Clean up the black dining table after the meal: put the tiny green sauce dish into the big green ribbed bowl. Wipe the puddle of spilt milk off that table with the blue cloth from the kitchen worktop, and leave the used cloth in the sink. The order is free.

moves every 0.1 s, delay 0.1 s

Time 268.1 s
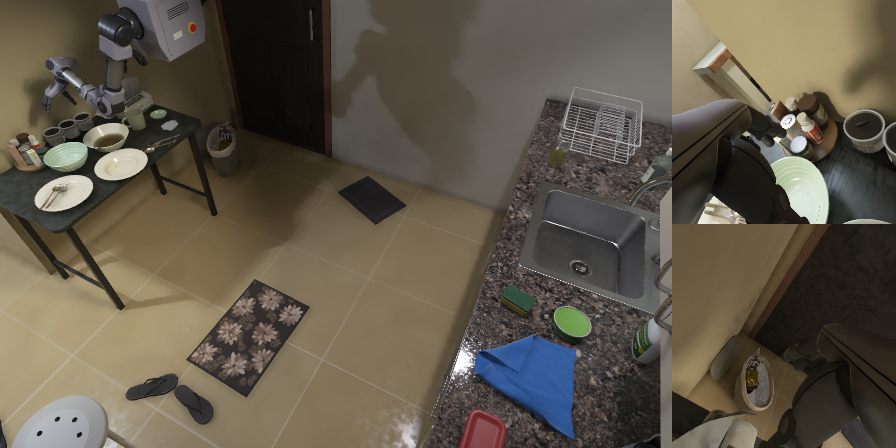C547 R210790829495600499550504587096t515488623i526605624m505606625r484606622l460602603e281742785 L163782712497600503589501546096t515512623i526395624m505394625r484394622l460398603e248755670

hold
B497499496
B490497485
B481495471
B471493456
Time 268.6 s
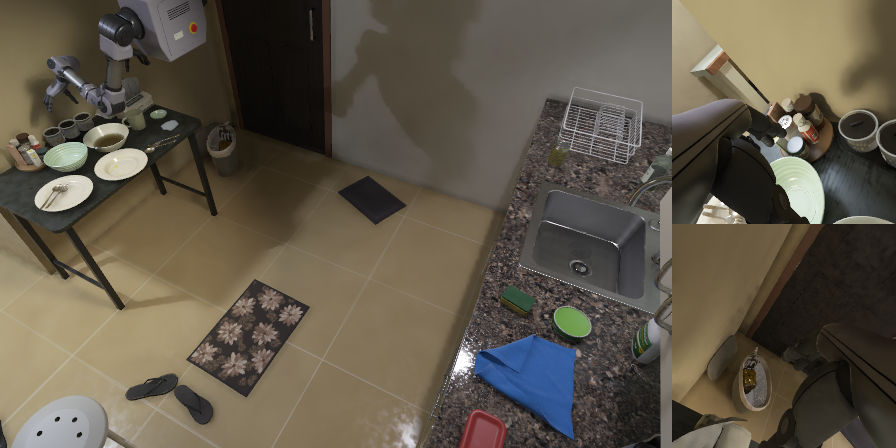C547 R219790833495600499554504584096t515488623i526605624m505606625r484606622l460602603e288742786 L166781718497600504591501542096t515512623i526395624m505394625r484394622l460398603e250755672

B463491444
B458490436
B454490431
B452490428
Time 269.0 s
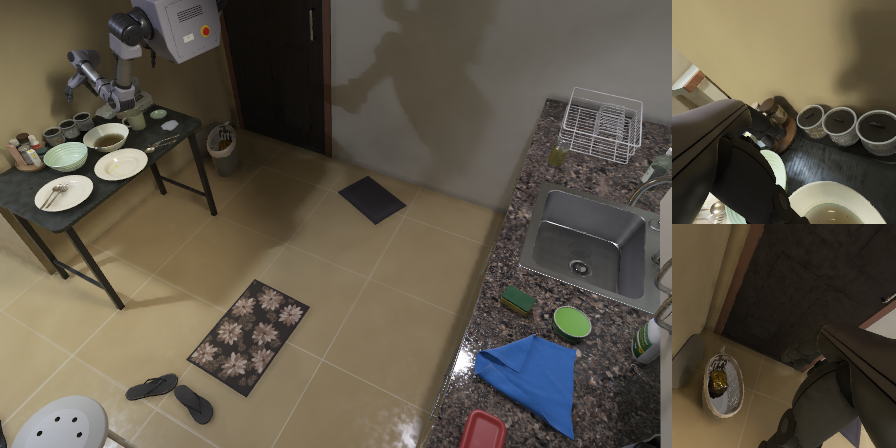C547 R260790844495600500568504573096t515488623i526605624m505606625r484606622l460602603e319742785 L187781741498600504597501524096t515512623i526395624m505394625r484394622l460398603e260755681

B453490429
B455490432
B460491439
B466492448
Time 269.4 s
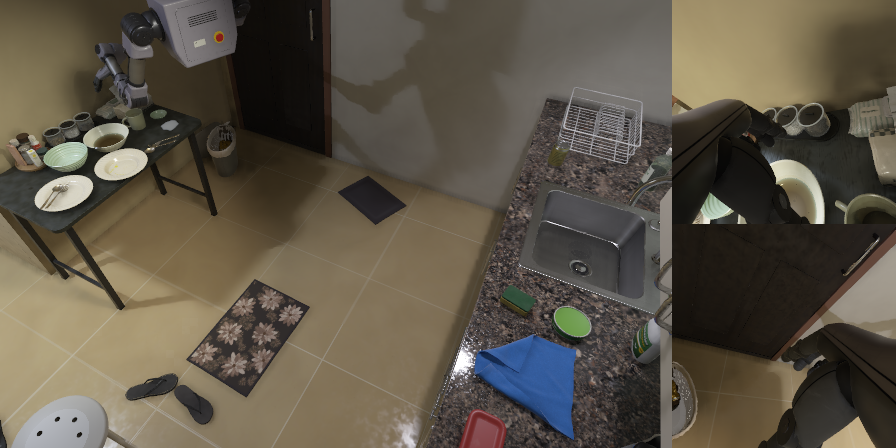C547 R301790847495600501581504559096t515488623i526605624m505606625r484606622l460602603e344742779 L211782759499600504600501506096t515512623i526395624m505394625r484394622l460398603e270755686

B475494461
B484496474
B493498488
hold
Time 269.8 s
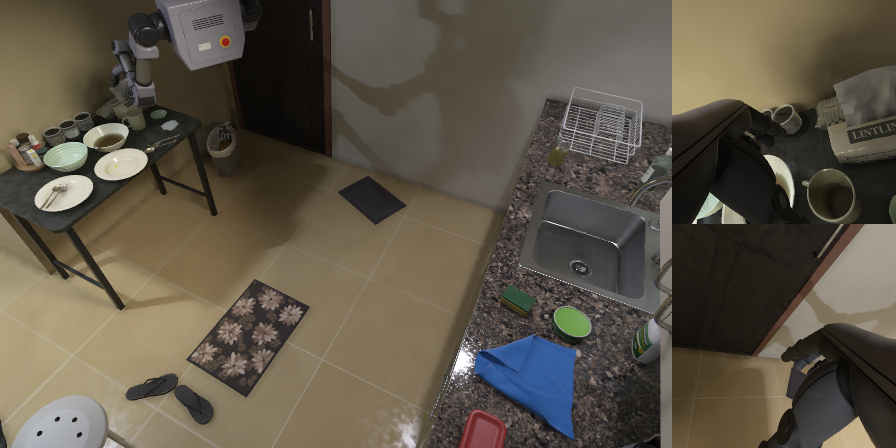C547 R326790845495600501586504550096t515488623i526605624m505606625r484606622l460602603e364742772 L226782768499600504600501496096t515512623i526395624m505394625r484394622l460398603e279755689

hold
hold
hold
hold
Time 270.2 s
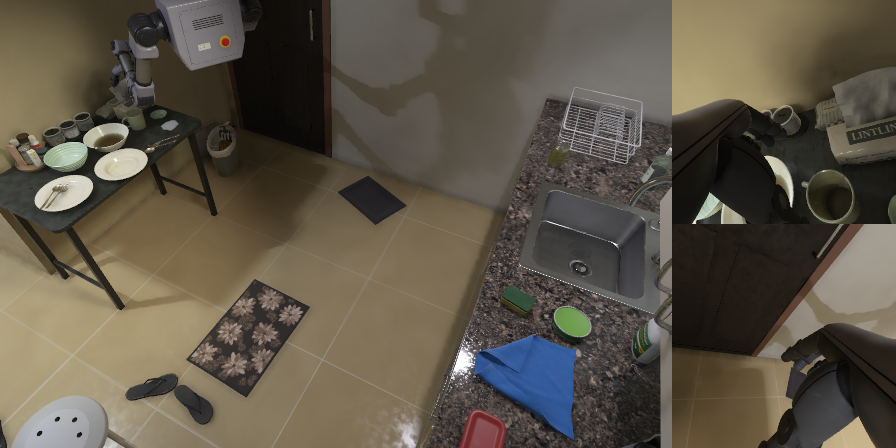C547 R325790846495600501586504550096t515488623i526605624m505606625r484606622l460602603e364742772 L225782768499600504600501496096t515512623i526395624m505394625r484394622l460398603e278755689

hold
R505500507503500499500 L495498502501500503500
R512499515507500499500 L490497504502501507500
R520498524511499498500 L484494506503501511500
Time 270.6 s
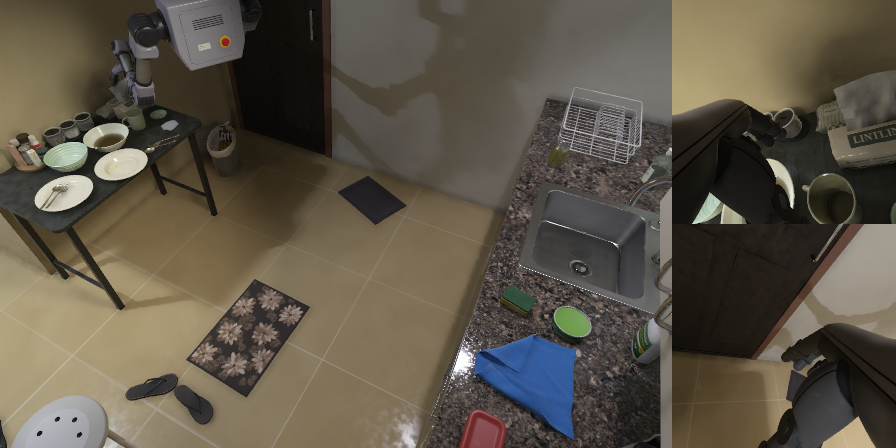C547 R327790849496600506586501550096t515488623i526605624m505606625r484606622l460602603e365742773 L223781769495600506600506495096t515512623i526395624m505394625r484394622l460398603e279755689

R526496531515499496500 L480492507503502514500
R529493534517499496500 L478489508503502517500
R530491535518498496500 L477487509504503518500
R531489534518497495500 L480485509504504518500
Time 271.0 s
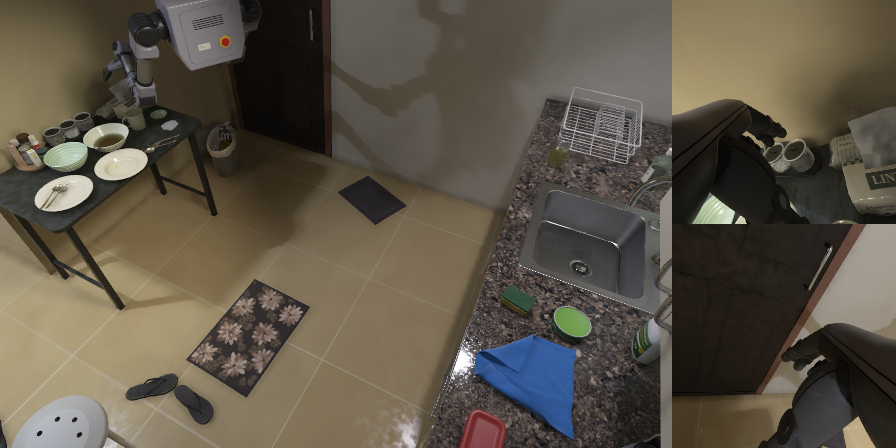C547 R339787864501596529585484551096t515488623i526605624m505606625r484606622l460602603e372745773 L213776772472595511596529493096t515512623i526395624m505394625r484394622l460398603e280756689

R530486533518496494500 L481483509503504519500
R528484530518495493500 L483482510502505519500
R527482528517495493500 L486483510502505518500
R525481525517495493500 L488482509502506518500
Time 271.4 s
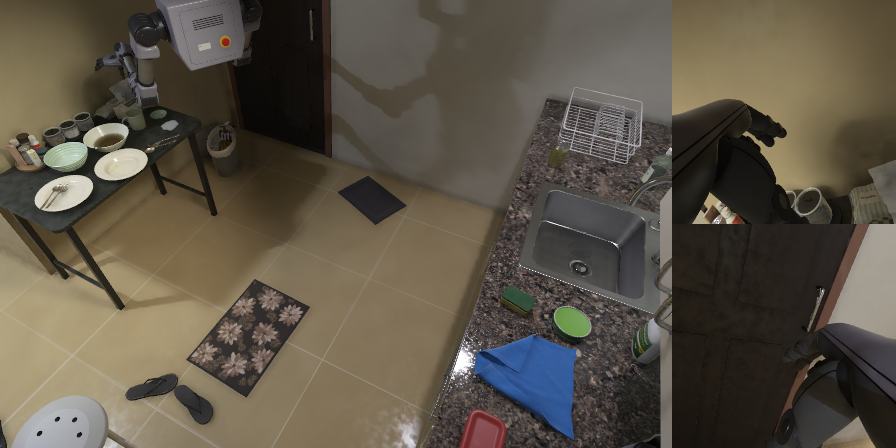C547 R352780878507585553579463549096t515488623i526605624m505606625r484606622l460602603e380748774 L204768777449584517583554487096t515512623i526395624m505394625r484394622l460398603e282756689

R524478524517494493500 L491481510501507518500
R522478521516493493500 L493481510500507517500
R520476519515492492500 L495482511500507517500
R518476517515492491500 L498483511499508517500
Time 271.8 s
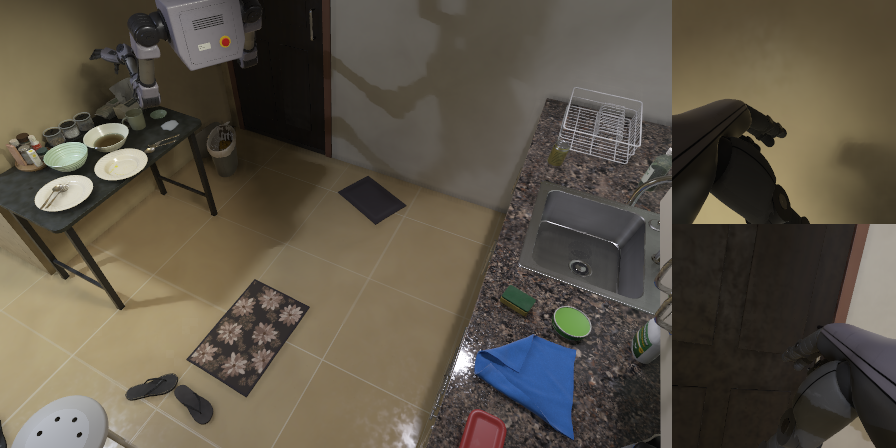C547 R362770889509569572568443546096t515488623i526605624m505606625r484606622l460602603e388751774 L200759782431568524565573479096t515512623i526395624m505394625r484394622l460398603e284757689

R516475515514492491500 L501484511498509517500
R514475513514491491500 L502484512498509517500
R512475511513490490500 L504485513498509516500
R510476509512490490500 L507487513497509515500
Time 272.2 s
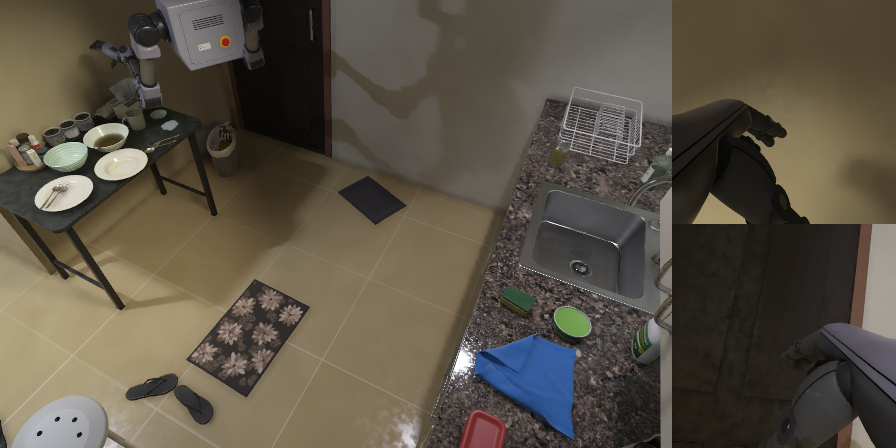C547 R368758895507552585553426541096t515488623i526605624m505606625r484606622l460602603e397752773 L201752787420550532542586469096t515512623i526395624m505394625r484394622l460398603e286758689

R508477506512490489500 L509488513496510515500
R506477504511490489500 L511490514495511515500
R504479503510489489500 L512492514495511515500
R502479502510489489500 L514494514494511514500
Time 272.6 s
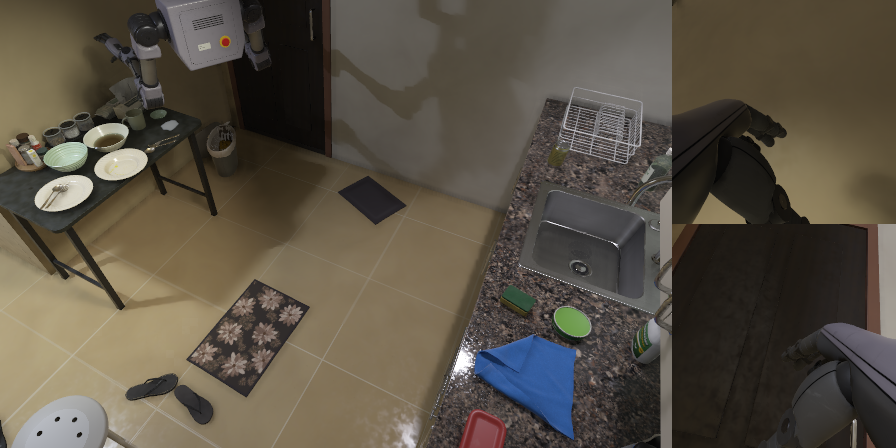C547 R370749897501538592536414536096t515488623i526605624m505606625r484606622l460602603e403753773 L204747793416536540519589459096t515512623i526395624m505394625r484394622l460398603e287758689

R500482499509489488500 L516496513494511513500
R498484497508489488500 L516499512493511513500
R498486496507488487500 L517501512492511512500
R497486495507488487500 L519503512492511512500
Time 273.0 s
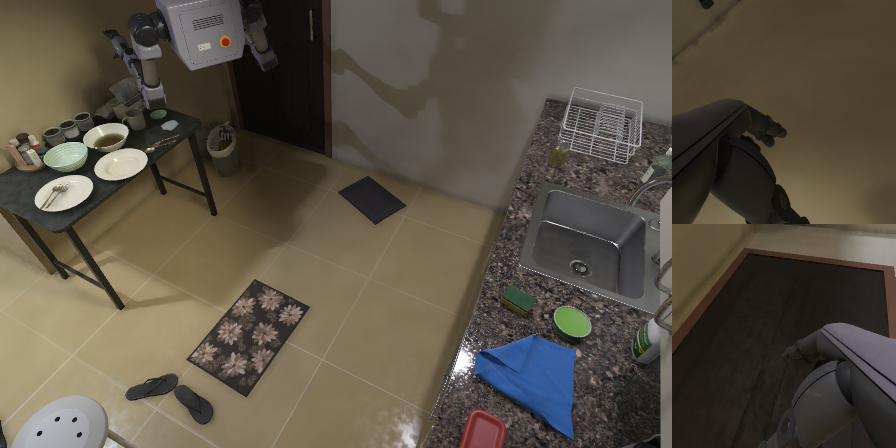C547 R369740897489526596510404527096t515488623i526605624m505606625r484606622l460602603e413753772 L213745800418523552491585448096t515512623i526395624m505394625r484394622l460398603e290759689

R496489494506489487500 L519505512492511511500
R495491493505488486500 L520509511491512511500
R495493492504489486500 L519510510490512511500
R494496490504489485500 L520513508489512510500
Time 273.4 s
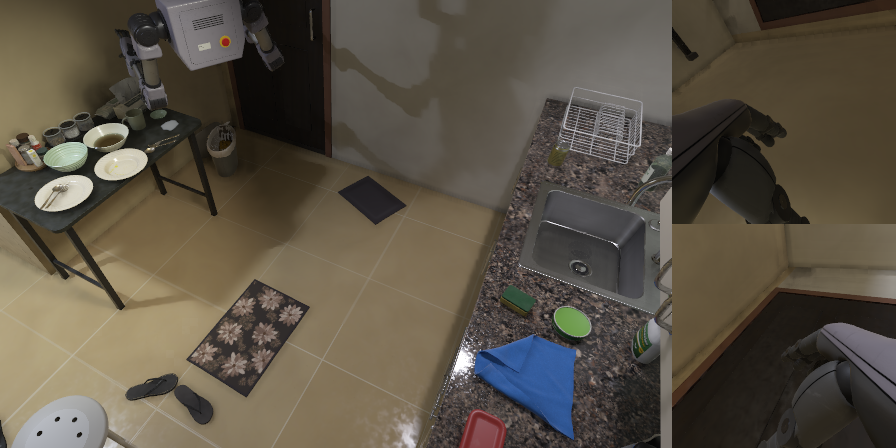C547 R367736894478522595486403520096t515488623i526605624m505606625r484606622l460602603e421752772 L221748805424517563467573440096t515512623i526395624m505394625r484394622l460398603e291759689

R494498490503489485500 L520515508489511509500
R495500489502489485500 L519517506489511509500
R495501488502489485500 L519519505488511509500
R496503487501490485500 L519521502487511508500
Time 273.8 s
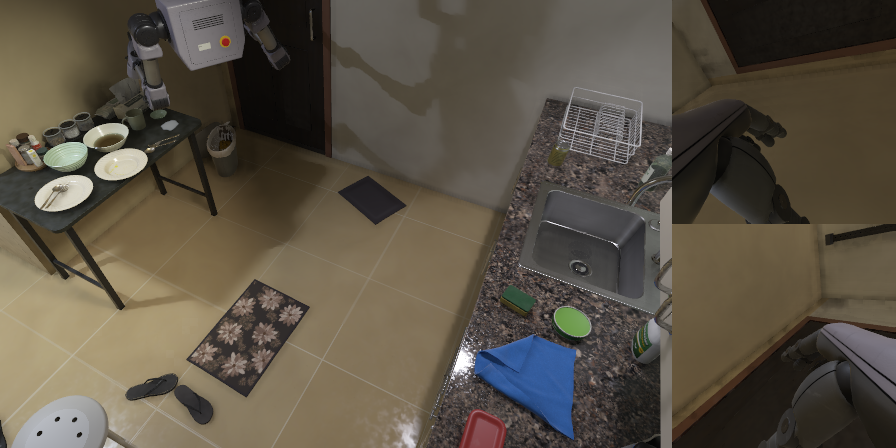C547 R364736889469525592461409512096t515488623i526605624m505606625r484606622l460602603e429750771 L230756808433519572448556436096t515512623i526395624m505394625r484394622l460398603e294759690

R497505488501490484500 L519522501487511507500
R498507488500490484500 L518524499487511507500
R499507487500491484500 L517525498486511507500
R500509486499492484500 L516525495486510506500
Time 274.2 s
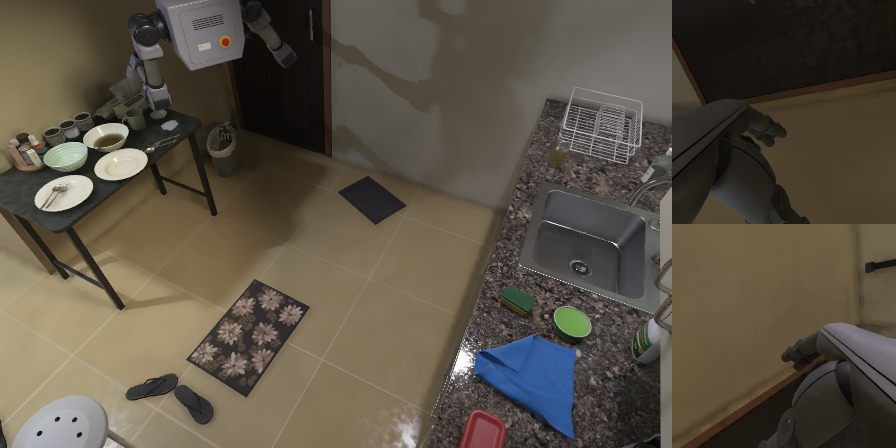C547 R363738884464532588442419505096t515488623i526605624m505606625r484606622l460602603e435748771 L238765808442526577434539436096t515512623i526395624m505394625r484394622l460398603e295760689

R501511486498492484500 L514526493485510506500
R504512487498493483500 L514527491485509505500
R505512488499493483500 L513527490485509505500
R507513487498493483500 L513528487484509505500
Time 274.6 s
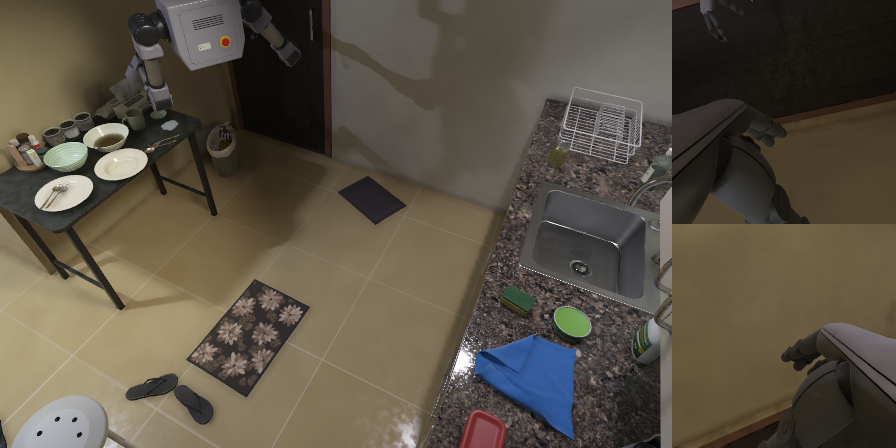C547 R364745877464544582421439498096t515488623i526605624m505606625r484606622l460602603e443744770 L245779804451540578421516441096t515512623i526395624m505394625r484394622l460398603e297760689

R508513487498494483500 L511527486484508504500
R511514488498495482500 L510526484484508504500
R512514487497495482500 L509526481483508504500
R514513488497496482500 L508524481484506503500
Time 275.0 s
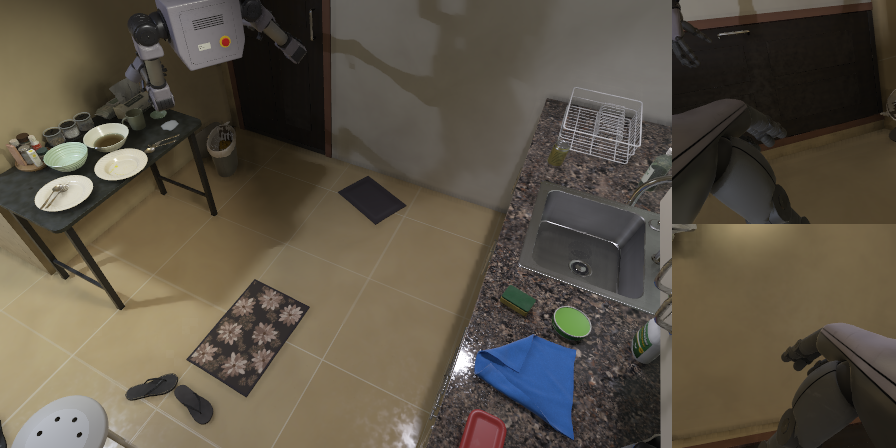C547 R369751871471555578408462493096t515488623i526605624m505606625r484606622l460602603e450740769 L250791797457555572413497450096t515512623i526395624m505394625r484394622l460398603e299760689

R515512488497497482500 L506520482486505502500
R516511490497497484500 L504514487490504502500
R515509491498498486500 L502508491493502501500
R512507494498499489500 L502504496496501500500
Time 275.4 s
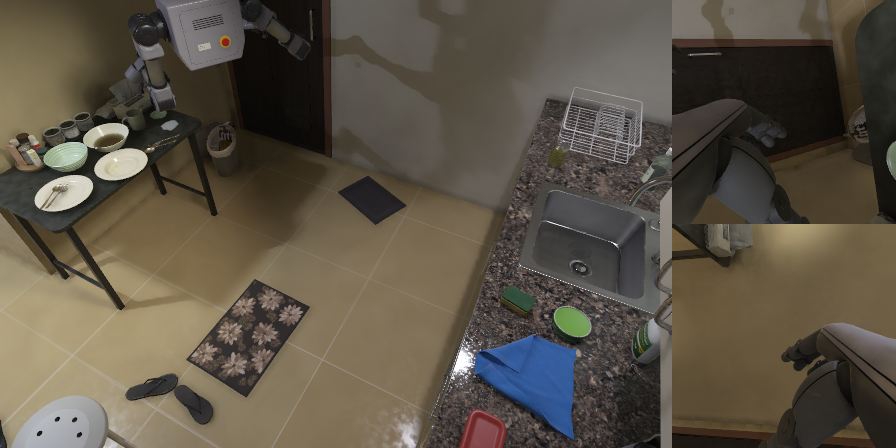C547 R376756867483564575402486489096t515488623i526605624m505606625r484606622l460602603e455736769 L252798790459565565411487457096t515512623i526395624m505394625r484394622l460398603e300760689

R507504496499499493500
R503502498
R501501499500500499500
R500500500
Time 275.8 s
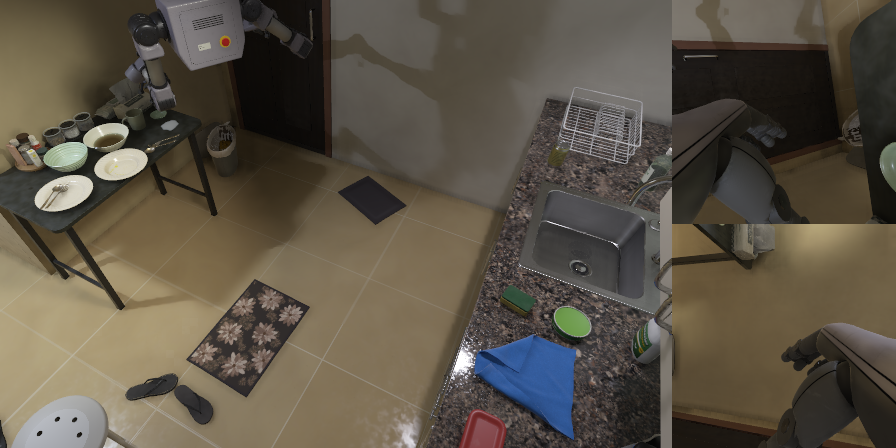C547 R378758865486565574401492489096t515488623i526605624m505606625r484606622l460602603e456735769 L252798790460566564411487457096t515512623i526395624m505394625r484394622l460398603e300760689

hold
hold
hold
R500502500 L500502500
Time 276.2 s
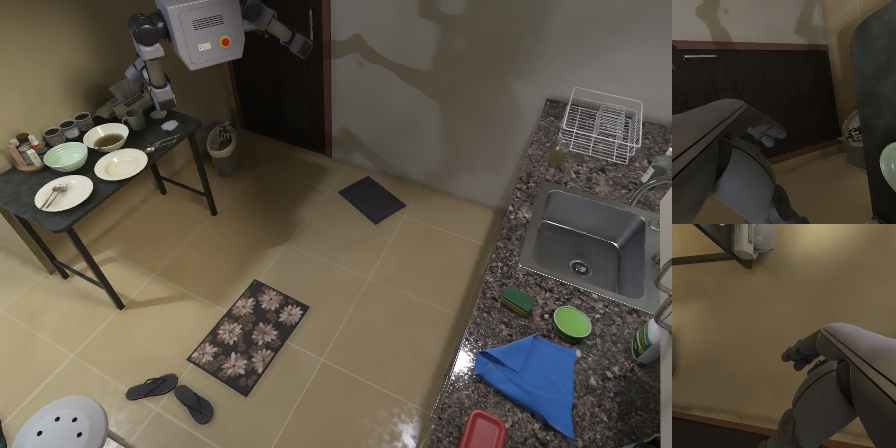C547 R378758866486566574401492489096t515488623i526605624m505606625r484606622l460602603e456735769 L252798790460566564411487457096t515512623i526395624m505394625r484394622l460398603e300760689

R500508500e500508500 L500508500e500508500
R500517500e500517500 L500516500e500517500
R500523500e499523500 L500523500e500521500
R500525500e498524499 L500525500e500521500
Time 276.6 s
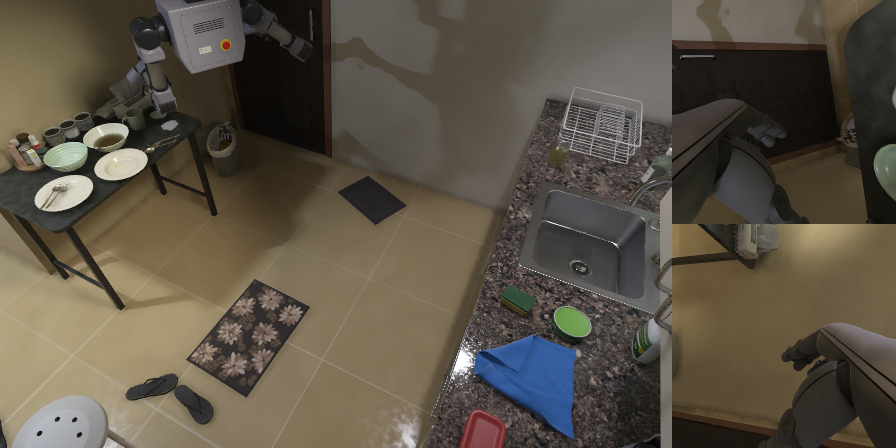C547 R378763866486566574401492489096t515488623i526605624m505606625r484606622l460602603e456739769 L252804790460566564411487457096t515512623i526395624m505394625r484394622l460398603e300764690

R500524500e498523499 L500524500e500521500
R500521500e500521500 L500521500e500521499
R500520500e500521500 L500521500e500521500
R500517500e501519501 L500518500e500521500
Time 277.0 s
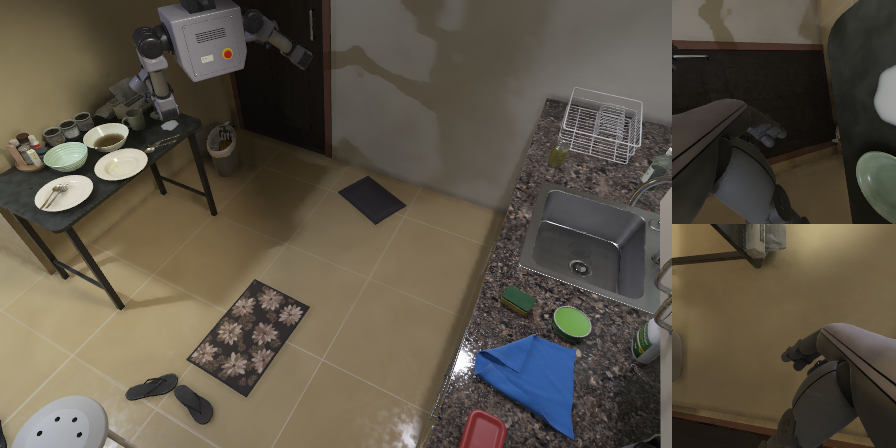C547 R378774866486566574401492489096t515488623i526605624m505606625r484606622l460602603e455751769 L252815790460566564411487457096t515512623i526395624m505394625r484394622l460398603e300775690

R500511500e503513502 L500511500e500517500
L500503500
R500500500
hold
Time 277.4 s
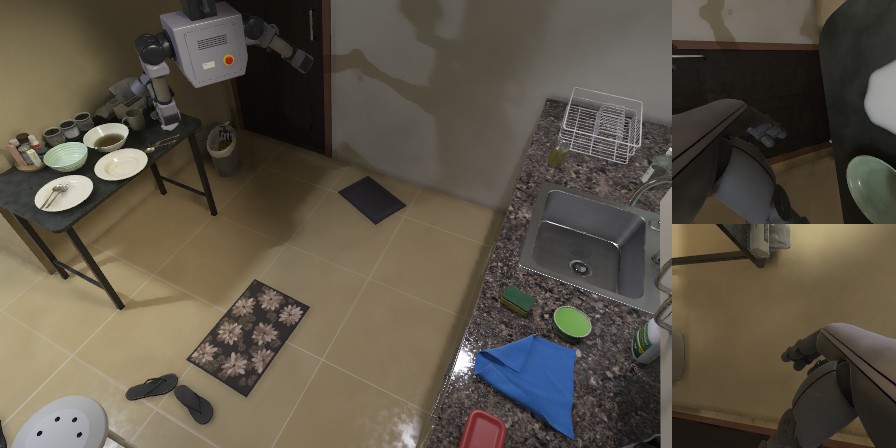C547 R378777866486565574401492489096t515488623i526605624m505606625r484606622l460602603e456754769 L252817790460565564411487457096t515512623i526395624m505394625r484394622l460398603e300780690

hold
hold
L499508503t500497501i500503501m500503500r500504500l501502501
L497516506t500494501i499507501m500507500r501507500l501505503
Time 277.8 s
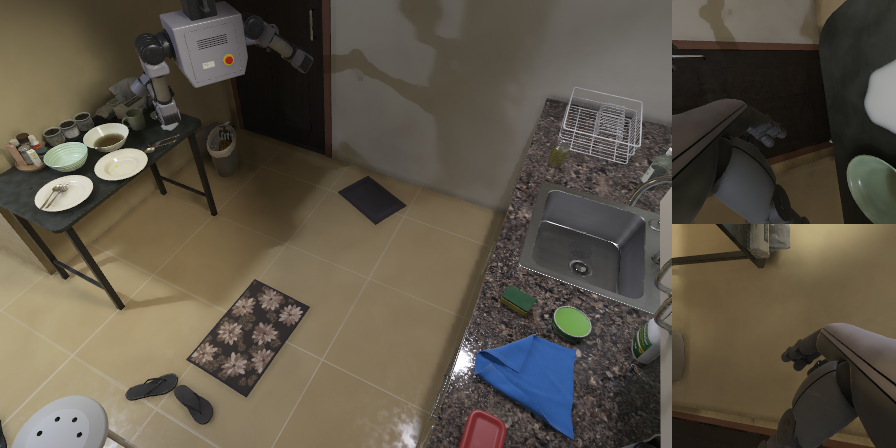C547 R378777865486566574401492489096t515488623i526605624m505606625r484606622l460602603e456754769 L252819790460566564411487457096t515511623i526395625m505394625r484395622l460399604e300779690

L496521508499500499500t500491501i499509501m500510500r501509500l501507503
L496525509t500490500i499509500m500510500r501510500l501506503
L495527510499500499500t500490500i499509500m500510500r501510500l501506503
L496527510t500489500i499510500m500510500r501510500l501506503
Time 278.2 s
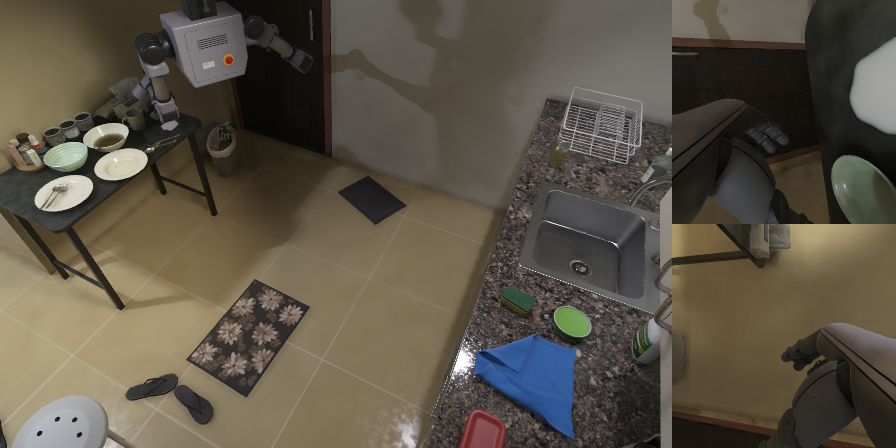C547 R378777865486565574401492489096t515488623i526605624m505606625r484606622l460602603e456754769 L250829794461567563410488457076t515499624i525408626m505407625r485408622l462407607e297778695

L496525509499500500500t500489500i499510500m500511500r501510500l502508502
L497523508499500500500t500489500i499510500m500511500r501510500l502509501
L498520505t500489500i499510500m500511500r501511500l502508500
L498515502t500490500i499511500m500511500r501511500l502507499
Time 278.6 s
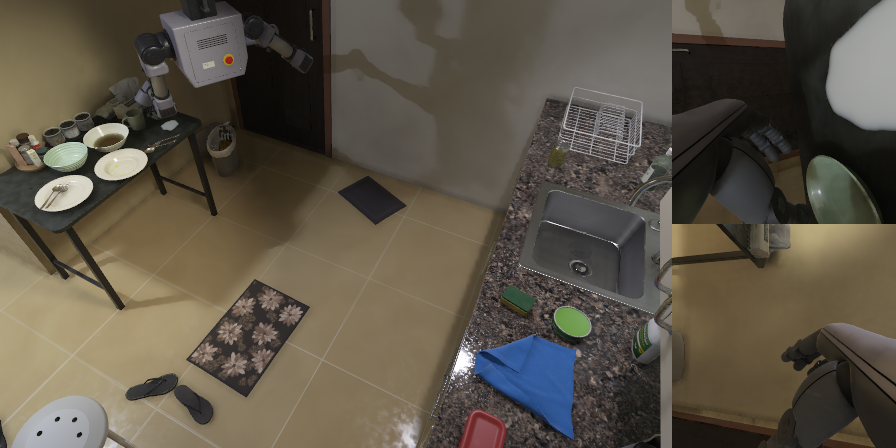C547 R378777866486565574401492489096t515488623i526605624m505606625r484606622l460602603e456754769 L249838798461568562410487458052t515487624i523420626m505420625r486419622l465418610e294776700

L499512501t500491500i499505500m500505500r500505500l502508499
L500512500499500499500t500498500i500505500m500505500r500505500l502508500
L500512501t500497500i500504500l501504500
L500510500500500500500i500504499m500501499r500503500l501503500
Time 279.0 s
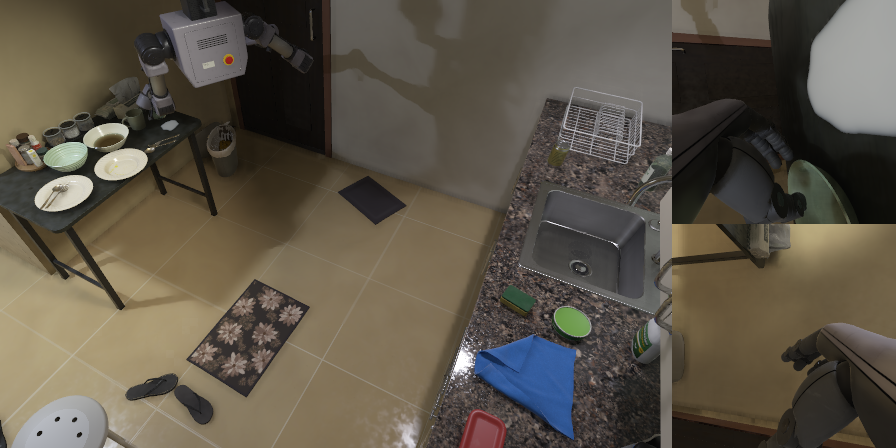C547 R378777865486565574401492489096t515488623i526605624m505606625r484606622l460602603e456754769 L249845798461568562410488458034t515478624i523429626m505429625r487429622l467428610e291774703

L500506499t501488497i499507498m500503499
L500505498t501480495i499510498m500506499
Lt501484495i499508498m500505499
Lt499509502i500494501m500498501
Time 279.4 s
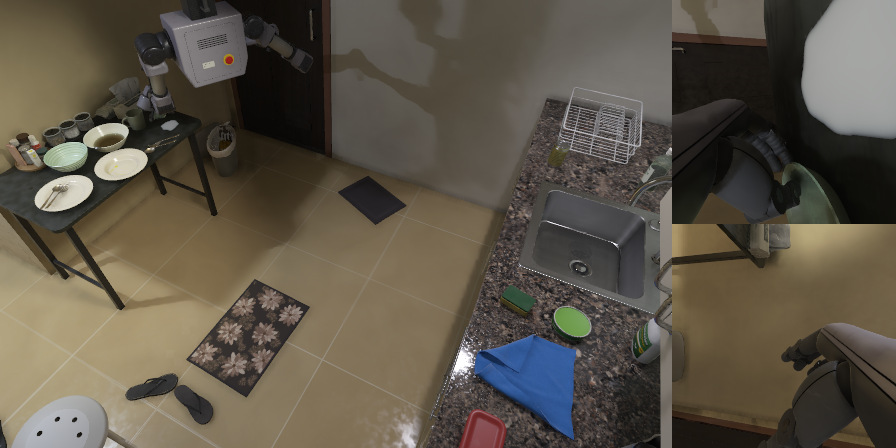C547 R378777866486565574401492489096t515488623i526605624m505606625r484606622l460602603e456754769 L249846799461568562410488457008t516461620i522440623m505435624r487430622l467430609e291774704

Lt499515504i501489502
Li501488503
Li501488503
L502502500t500498500i500495502m500503500r500503500l501503500
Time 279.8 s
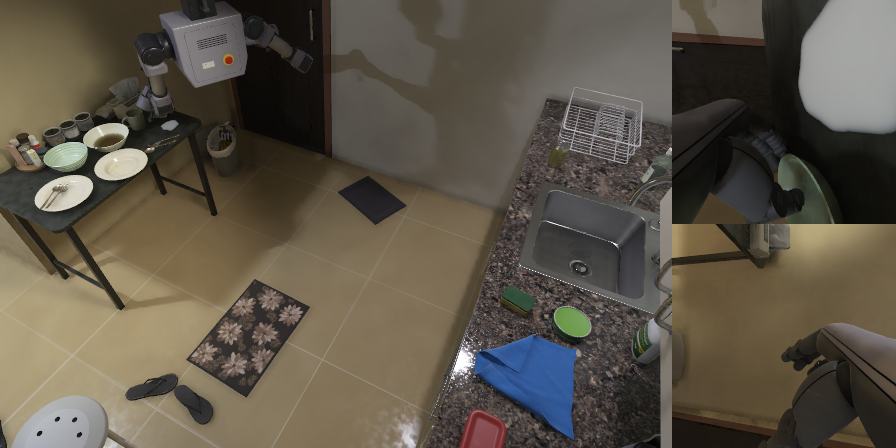C547 R378777865486566574401492489096t515488623i526605624m505606625r484606622l460602603e456754769 L248846798461568562410488457026t515475624i522436624m505431625r487430622l467430609e291774704

Lt500495500i500500501m500505500r500505500l501505500
Li500501501m500505500r500505500l501505500
Lt500496500i500501501m500505500r500505500l501505500
Lt500496500i500501501m500505500r500505500l501505500
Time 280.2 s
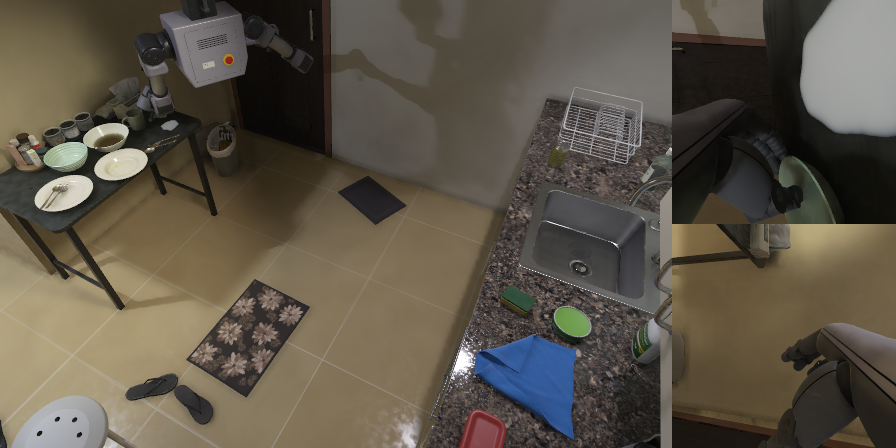C547 R378777866486566574401492489096t515488623i526605624m505606625r484606622l460602603e456754769 L249846799461568562410488458017t515470624i522439624m505437625r488436622l468436609e291774704

L500502499i500502501m500505500r500505500l501505500
Lt500496500i500502501m500505500r500505500l501505500
Lt500496500i500503500m500505500r500505500l501505500
Lt500496500i500504500m500505500r500505500l501505500
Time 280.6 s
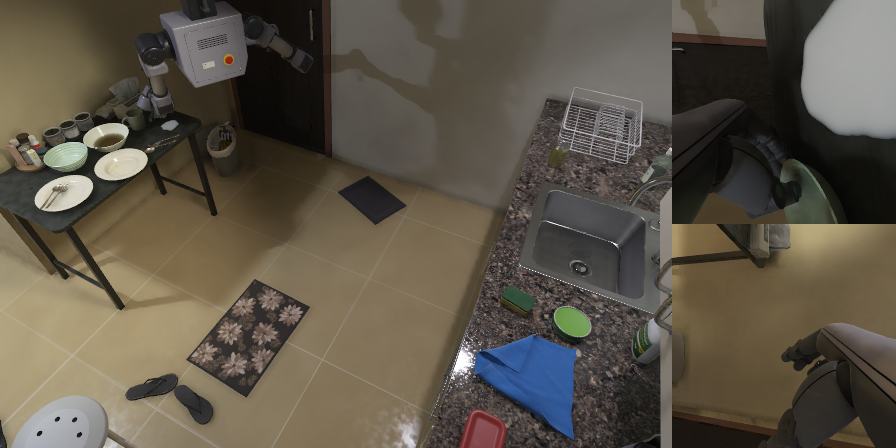C547 R378777866486565574401492489096t515488623i526605624m505606625r484606622l460602603e456754769 L249846799461568562410488458008t515465624i521442625m505443626r488443622l470442609e291774704

Lt500496500i500505500m500506500r500506500l501506500
Lt500501500m500501499
Li500505500m500500499r500503500
Lt501488496i500504498m500505497r500504500l501503500
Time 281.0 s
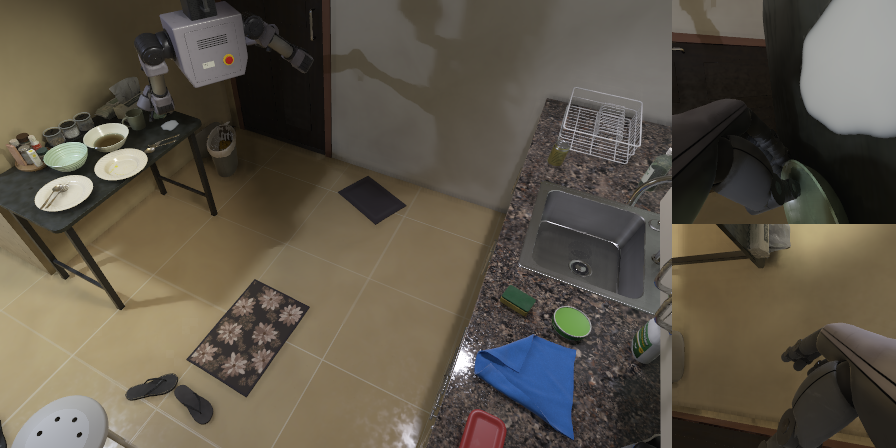C547 R378777866486565574401492489096t515488623i526605624m505606625r484606622l460602603e456754769 L249846799461568562410488458005t515465624i521447625m505444626r489448622l471448610e291774704

Lt503474490i499509495m500509496
Lt504468485i499511494m500512495
Lt504475489i499510496m500512495
Lt505474488i499512495m500514494
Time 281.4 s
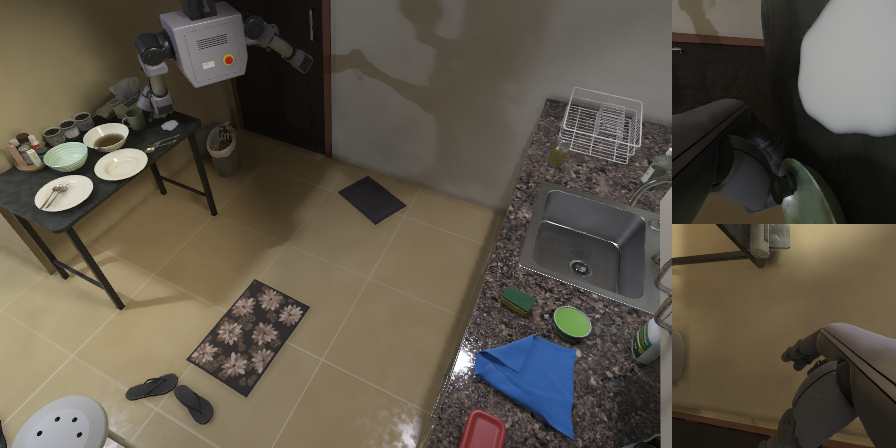C547 R378777866486566574401492489096t515488623i526605624m505606625r484606622l460602603e456754769 L248846798461568562410487458000t514459623i521448624m505444626r489452622l471450610e291774704

Lt506472486i499515493m500515492
Lt506470485m500516492
Lt507470484i499516492
Lm500517491r500501500l500501500
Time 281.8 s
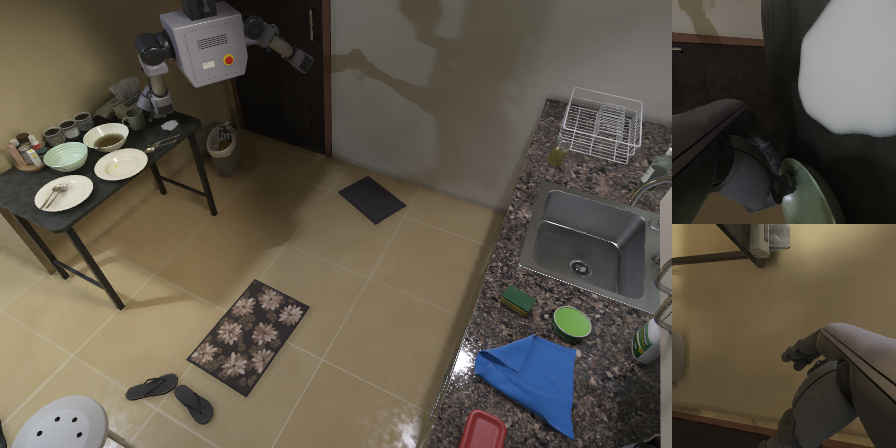C547 R378777866486565574401492489096t515488623i526605624m505606625r484606622l460602603e456754769 L248846798461568562410487458000t513459623i521448624m505444627r489452622l471450610e291774704

L501498500
L500491500
L500484500
L500480499500500501500
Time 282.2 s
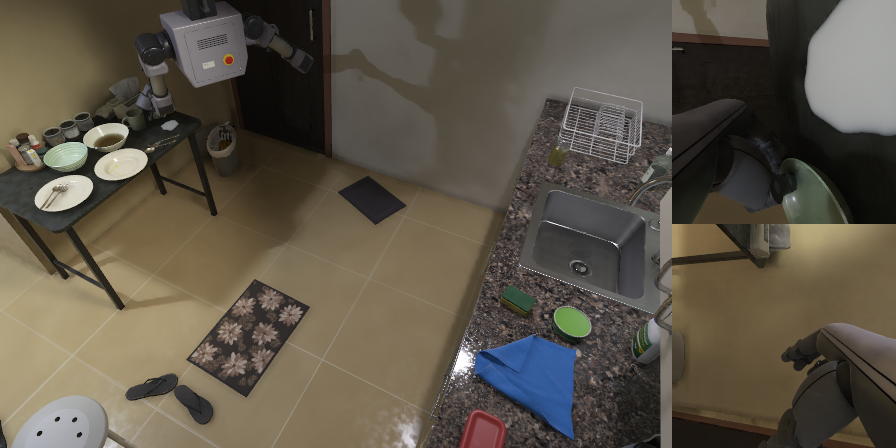C547 R378777866486566574401492489096t515488623i526605624m505606625r484606622l460602603e456754769 L249842798461568562410487458000t515459623i521448624m505446626r489452622l472451610e292775702

L500474498m500514493
L500465497500499502500t504475488i499514493m500510495
L499458497500498503500t503477490i499513494m500508496
L499455496500498504500t504474487i499515493m500509495
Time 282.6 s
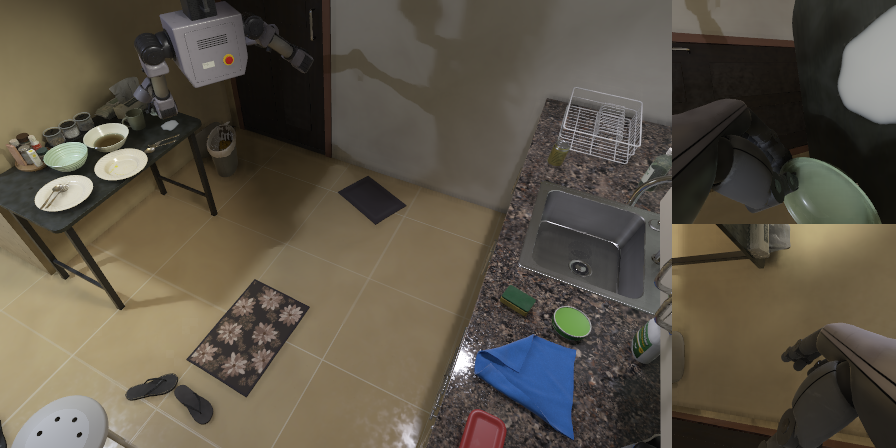C547 R378777865486566574401492489096t515488623i526605624m505606625r484606622l460602603e456754769 L249828797458567561411485456000t516459623i521447625m505448625r489453622l472451610e297777698

L499455496500499504500t504471485i499517492m500510495
L499457496500499503500t504469484i499518492
L499462497500499503500
L499472498i499518491m500511494
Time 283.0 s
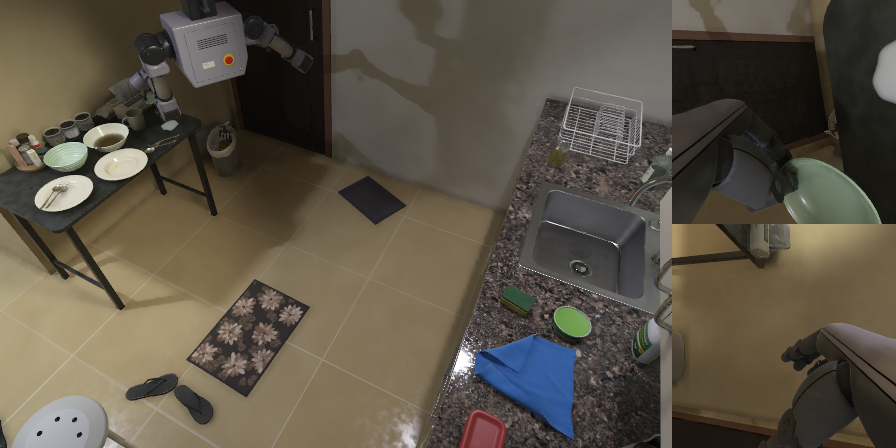C547 R378777866486566574401492489096t515488623i526605624m505606625r484606622l460602603e456754769 L248809795454565561413480455000t515459623i521447625m505448625r489453622l472451610e300778697

L500483499500499501500
L499492500t504471485i499517491
Lt503478490i499513494m500508496
Lt503479491
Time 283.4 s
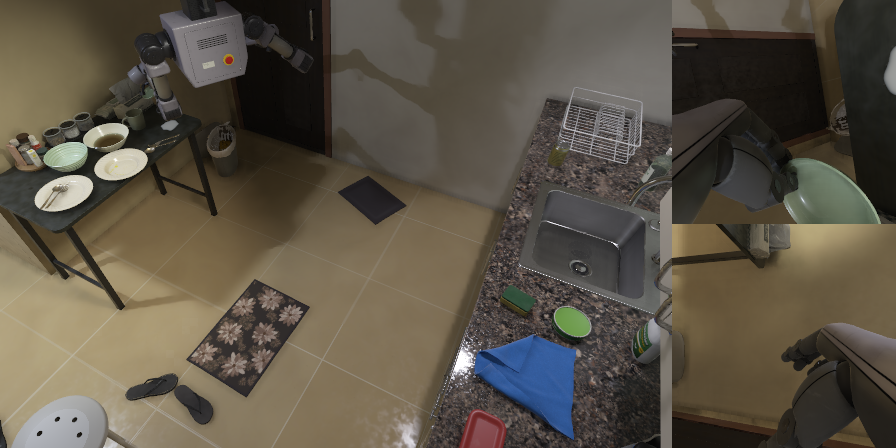C547 R378777866486566574401492489096t515488623i526605624m505606625r484606622l460602603e456754769 L248804795453564560414479454000t515459623i521447625m505448625r489453622l472451610e301778697

hold
L498500497
L493499491500498500500
L485499482500495500500
